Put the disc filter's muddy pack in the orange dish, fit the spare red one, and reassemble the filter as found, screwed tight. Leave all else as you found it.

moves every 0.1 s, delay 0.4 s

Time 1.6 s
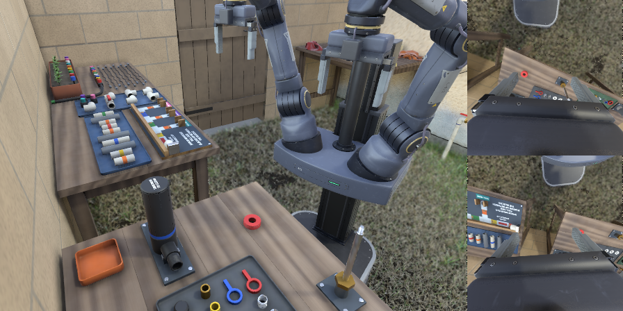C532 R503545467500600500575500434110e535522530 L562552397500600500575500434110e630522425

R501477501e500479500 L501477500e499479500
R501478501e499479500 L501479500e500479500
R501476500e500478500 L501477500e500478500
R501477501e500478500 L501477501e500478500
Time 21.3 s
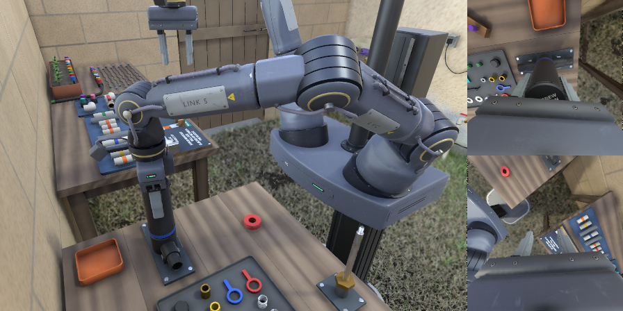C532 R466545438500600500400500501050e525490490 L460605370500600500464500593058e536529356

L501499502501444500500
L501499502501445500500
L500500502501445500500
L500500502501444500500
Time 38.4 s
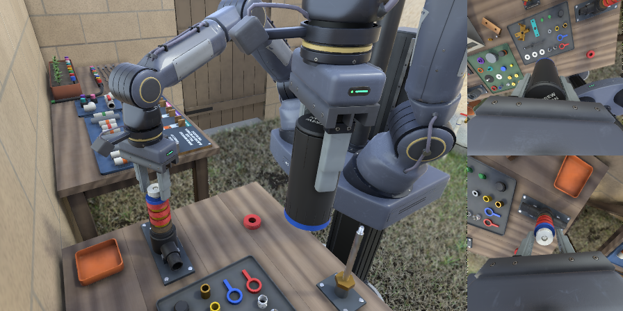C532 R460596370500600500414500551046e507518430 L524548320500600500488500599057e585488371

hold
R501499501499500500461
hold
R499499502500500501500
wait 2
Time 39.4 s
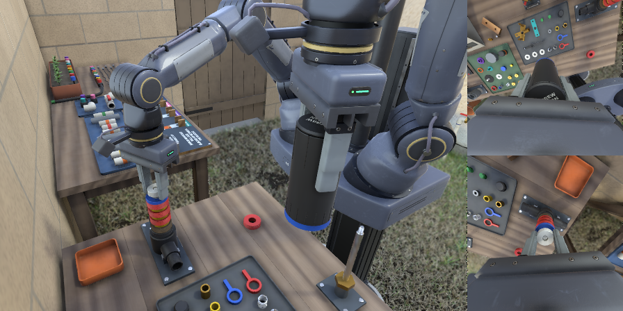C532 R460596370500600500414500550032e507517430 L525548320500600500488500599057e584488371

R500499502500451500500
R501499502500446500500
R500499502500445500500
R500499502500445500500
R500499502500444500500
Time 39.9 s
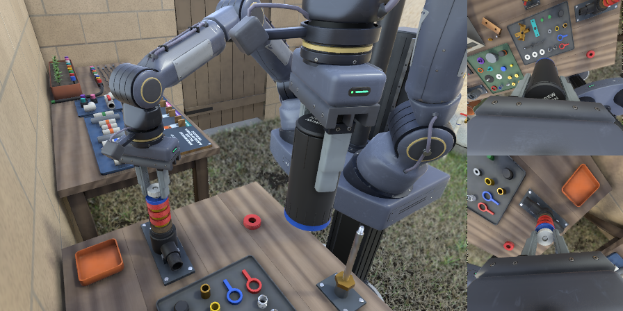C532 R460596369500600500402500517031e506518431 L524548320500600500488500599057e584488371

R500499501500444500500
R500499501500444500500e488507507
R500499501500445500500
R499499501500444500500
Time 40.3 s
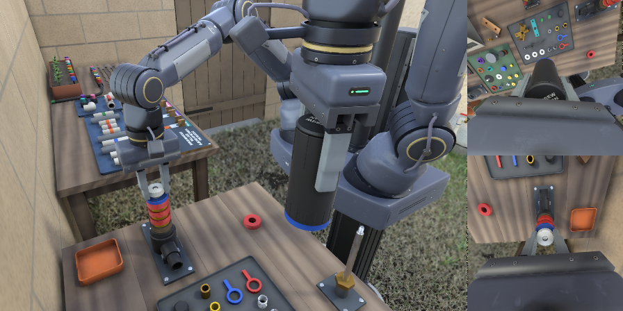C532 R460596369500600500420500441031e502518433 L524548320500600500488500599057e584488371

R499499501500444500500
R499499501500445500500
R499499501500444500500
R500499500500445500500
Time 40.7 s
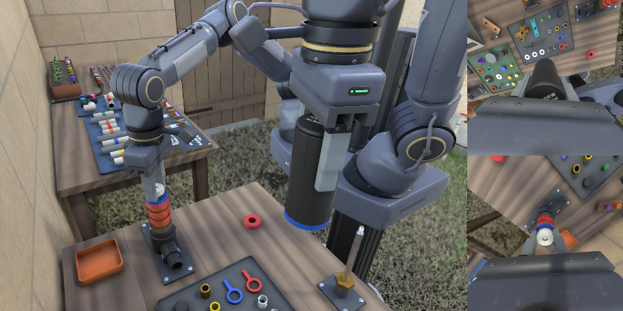C532 R461596370500600500490500401031e498520436 L524548320500600500488500599057e584488371

R500499500500444500500
R500499500500445500500
R500499500500444500500
R500499500500444500500
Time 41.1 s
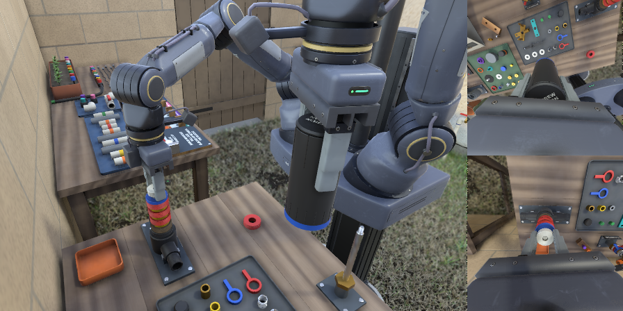C532 R460596370500600500566500425031e495522439 L524548320500600500488500599057e584488371

R500499500500443500500e491510503
R500499500500445500500
R501499500500445500500
R501499500500445500500
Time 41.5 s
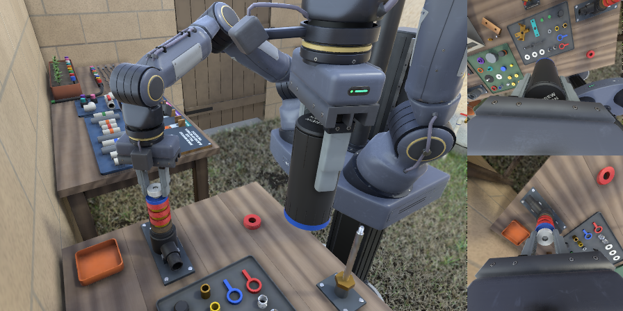C532 R460596370500600500600500498031e493524441 L524548320500600500488500599057e584488371

R501499500500445500500
R501499500500445500500
R501499500500444500500
R501499500500444500500e493511502
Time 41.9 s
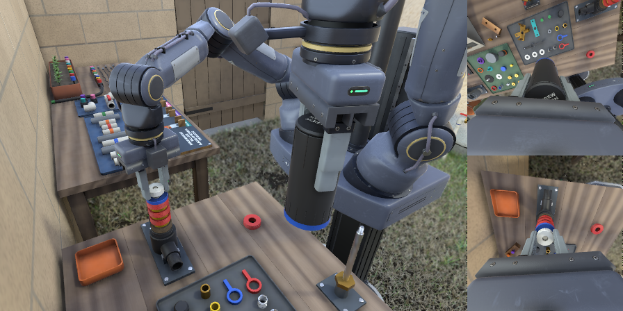C532 R460596370500600500570500572031e490527442 L524548320500600500488500599057e584488371

R501499501500445500500
R501499501500444500500
R501499501500447500500
R501499501500457500500
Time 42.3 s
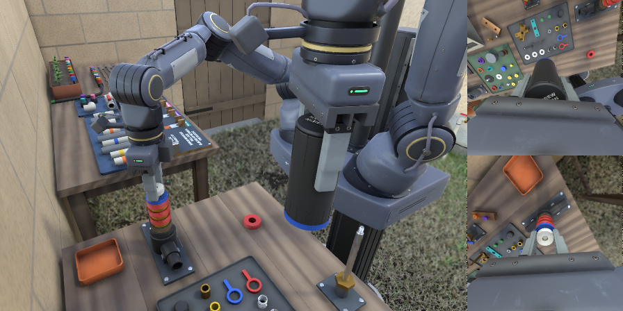C532 R460596370500600500495500600031e488529443 L524548320500600500488500599057e585488371

R501499501500467500500
R501499501500475500512e493514501
R501499501500485500500
hold
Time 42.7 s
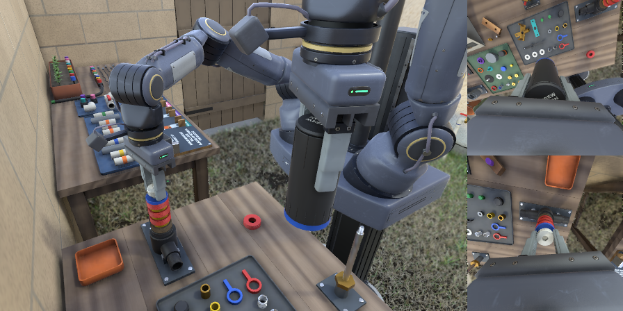C532 R460596370500600500425500566031e485532444 L524548320500600500488500599057e585488371

hold
hold
hold
R501500501500503500500
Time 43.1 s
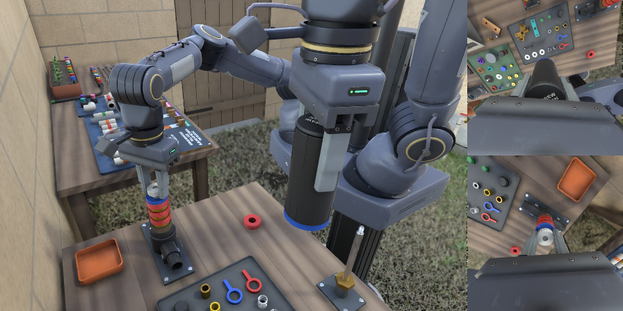C532 R460596369500600500409500541031e483536445 L524548320500600500488500599057e585488371

R501500501500518500500e499503499
R501499501500536500500
R501499502500548500500
R501499501500552500500
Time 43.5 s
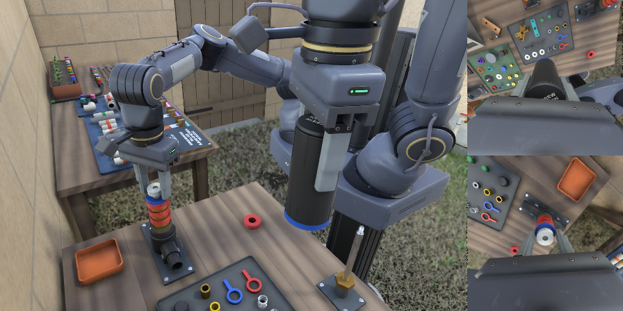C532 R460596369500600500409500541043e483536445 L524548320500600500488500599057e585488371

R501499501500554500500
R500499501500556500500e502497498
R500499501500555500500
R501500501500556500500
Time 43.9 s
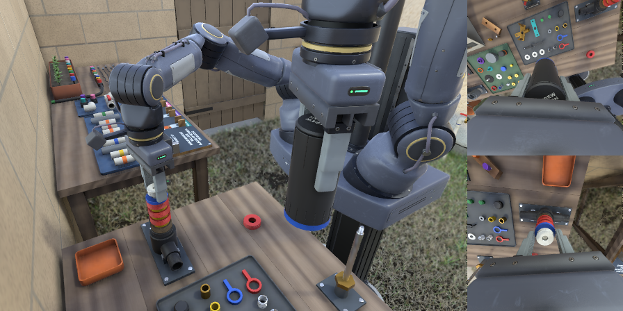C532 R460596370500600500444500583043e484535445 L524548320500600500488500599057e585488371

R501499501500556501500
R501499501500555500500
R501499501500555500500e504497498
R500499501500556500500
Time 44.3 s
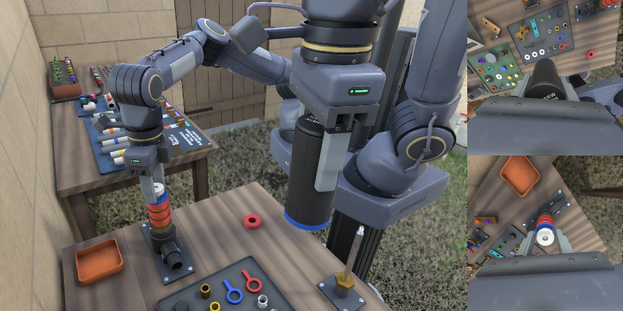C532 R460596370500600500523500597043e485533444 L524548320500600500488500599057e585488371

R501499501500555500500
R501499501500555500500
R501499502500555500500
R501499501500555500500e504497497
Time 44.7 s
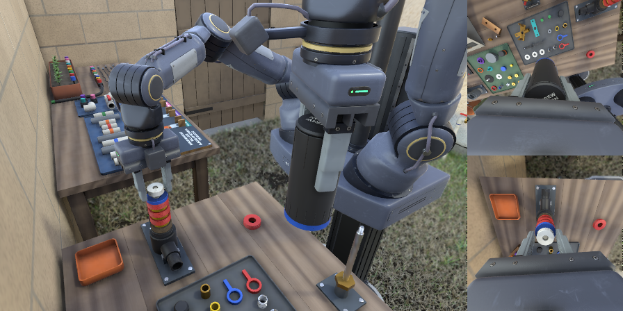C532 R460596370500600500587500549043e487530443 L524548320500600500488500599057e585488371

R501499501500556500500
R500500501500556500500
R501499501500555500500
R501499501500555500500
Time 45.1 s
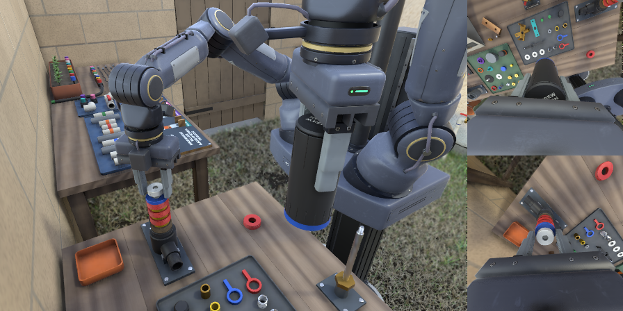C532 R460596370500600500595500470043e490527442 L524548320500600500488500599057e585488371

R501499501500554500500e505497496
R501499501500555501500
R500499502500555501500
R501499501500555500500
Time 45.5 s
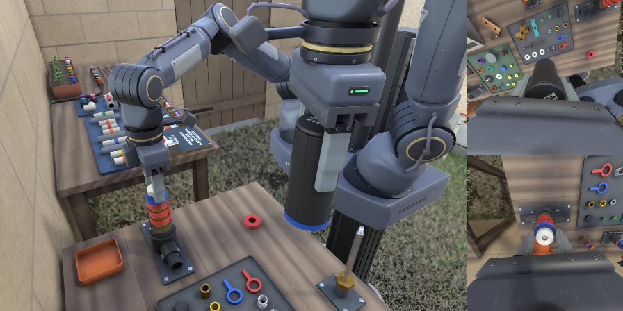C532 R460596370500600500542500409043e492525440 L524548320500600500488500599057e585488371

R501499501500556500500
R501499501500555500500e505498496
R500499501499554500500
R500500501500555500500
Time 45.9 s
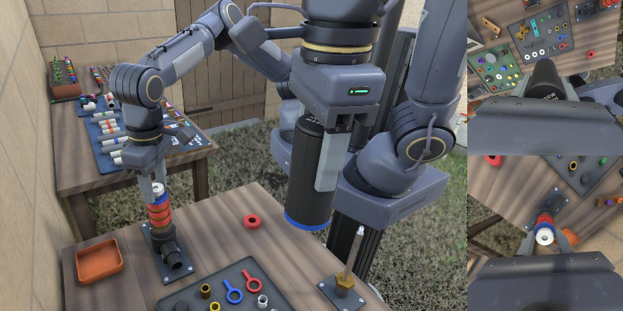C532 R460596370500600500462500407043e495522439 L524548320500600500488500599057e585488371

R501499501500555500500
R501499501500553501500
R501499501500541501500
R501499501500526500500
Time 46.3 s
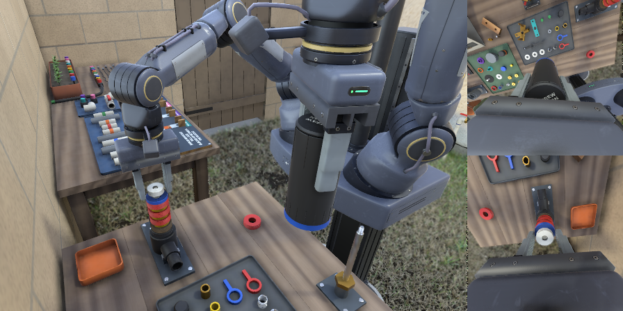C532 R460596370500600500406500465043e498520437 L524548320500600500488500599057e585488371

R501500502500520500500
R500500502500518500500e514497488
R501499501500511500500e516497486
R501498500
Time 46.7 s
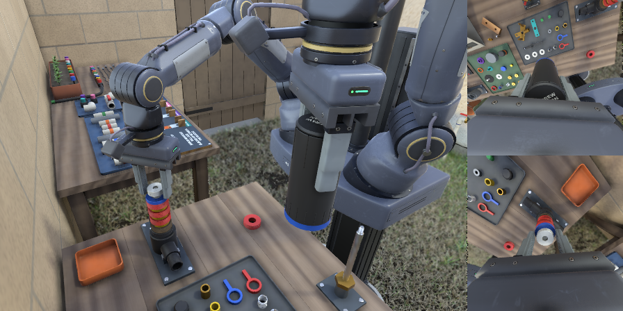C532 R460596369500600500405500531043e502519434 L524548320500600500488500599057e585488371

hold
R500499502499500500460 L500499502
R501499501499500500460
R501499501500500500460
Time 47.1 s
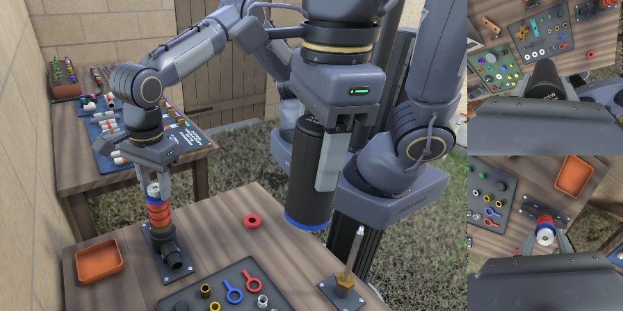C532 R460596369500600500414500550043e506517430 L525548320500600500488500599057e585488371

R501500501500500500463
hold
hold
hold
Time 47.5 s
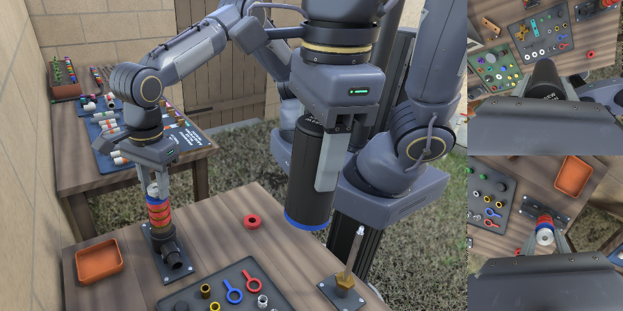C532 R460596370500600500414500550033e507517430 L524548320500600500488500599057e584488371

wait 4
R501499501500481500500
R501499501500462500500
R501499501500452500500
R500499501500447500500
R500499501500446500500
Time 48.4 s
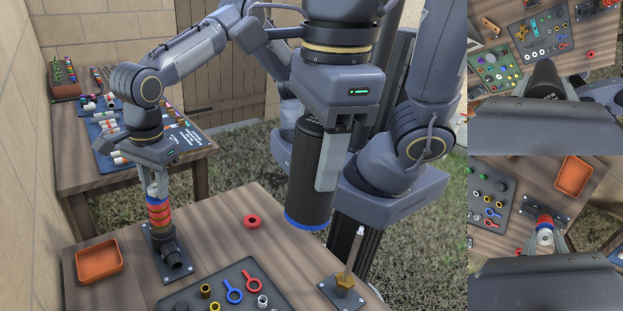C532 R460596370500600500412500548032e507517430 L524548320500600500488500599057e584488371

R500499501500445500500
R500499501500445500500
R500499501500445500500
R500499501500445500500
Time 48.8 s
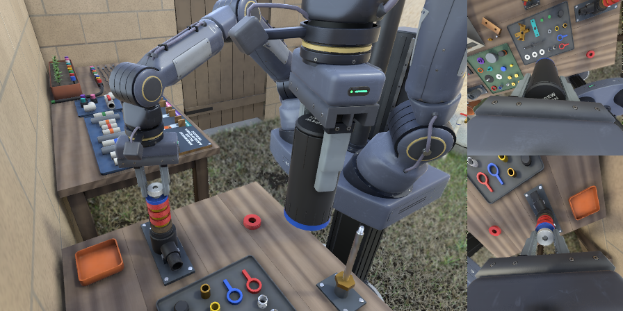C532 R460596370500600500403500477032e504518432 L524548320500600500488500599057e584488371

R500499501500445500500
R500499501500444500500
R500499501500444500500
R500499501500445500500e489509506
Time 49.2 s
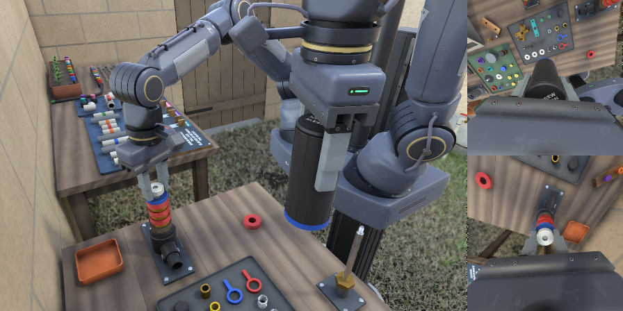C532 R460596370500600500450500413032e501519435 L524548320500600500488500599057e584488371

R500499501500444500500
R500499500500444500500
R500499500500446500500
R500499500500445500500
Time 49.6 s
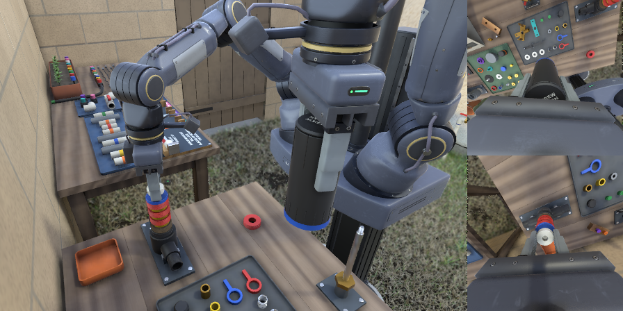C532 R460595370500600500530500405032e498520437 L524548320500600500488500599057e584488371

R500499500500444500500
R500499500500445500500
R500499500500445500500
R500499500500445500500
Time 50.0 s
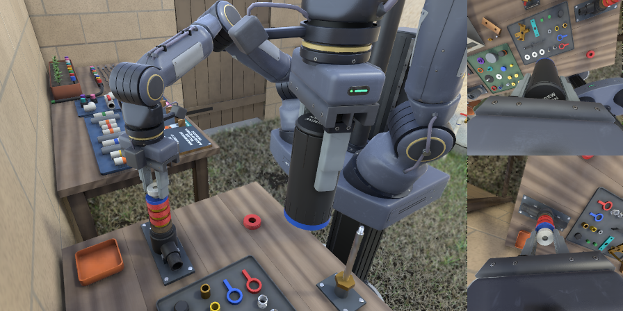C532 R460595370500600500591500458032e494523440 L524548320500600500488500599057e584488371

R501499500499444500500
R501499500500444500500e492509503
R501499500500445500500
R501499500500444499500
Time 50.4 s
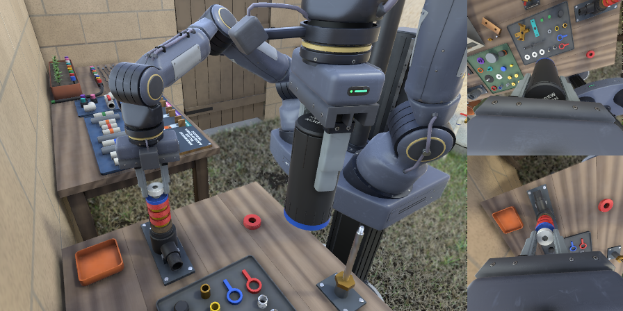C532 R460595370500600500593500537032e491525441 L524548320500600500488500599057e584488371

R501499500500444499500
R501499500500445500500
R501499501500444500500
R501499501500444500500
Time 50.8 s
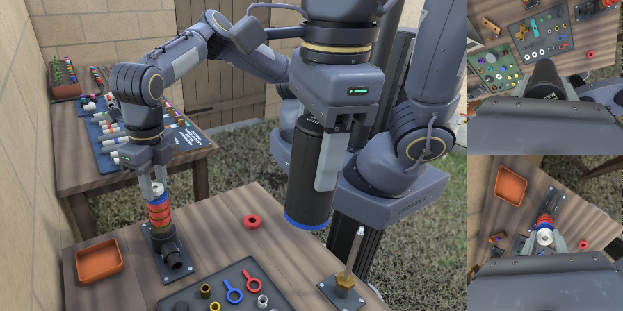C532 R460595370499600500535500594032e489528443 L524548320500600500488500599057e584488371

R501499501500447500500e494510501
R501499501500458500500
R501499501500470500500
R501500501500476500511e493512500
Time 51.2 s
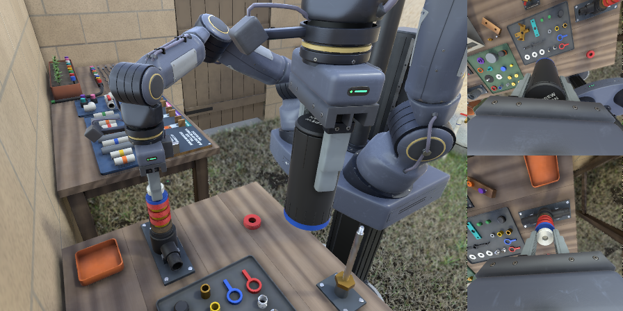C532 R460595370499600500455500589032e487530444 L524548320500600500488500599057e585488371

R501500501500483500500e491516501
hold
hold
hold
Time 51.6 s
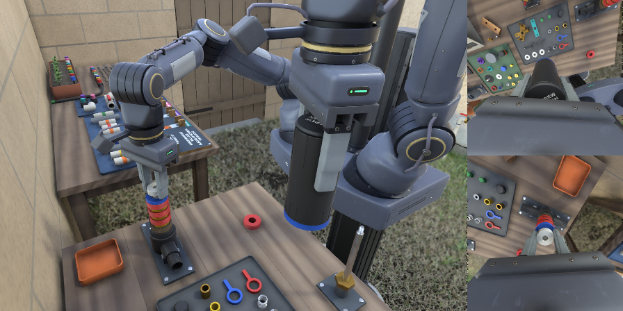C532 R460595370499600500414500550032e485533444 L524548320500600500488500599057e585488371

hold
hold
R501499501500513500500
R501499501500531500500
